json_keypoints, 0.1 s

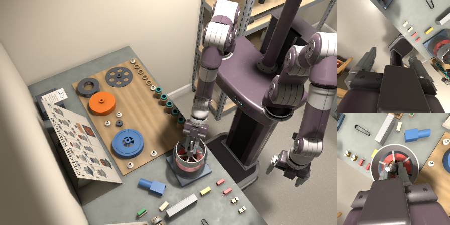R 396 94 172, 43 36 -83, 64 -77 -1, 26. L 233 411 320, 0 1 -100, 53 -85 0, 94. Base. Camera 806 540 1313, -31 -47 -82, -85 53 1
{"right": {"points": [344.1, 50.2, 271.2, 381.0, 111.6, 172.3, 410.3, 76.2, 171.9]}, "left": {"points": [232.8, 410.6, 440.4, 263.5, 363.0, 320.2, 203.1, 459.7, 320.5]}, "base": [0.0, 0.0, 0.000]}

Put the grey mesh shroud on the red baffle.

{"right": {"points": [343.4, 49.7, 247.3, 383.5, 107.4, 148.3, 406.6, 79.4, 148.0]}, "left": {"points": [233.4, 410.7, 440.2, 264.0, 363.1, 320.0, 203.6, 459.8, 320.4]}}
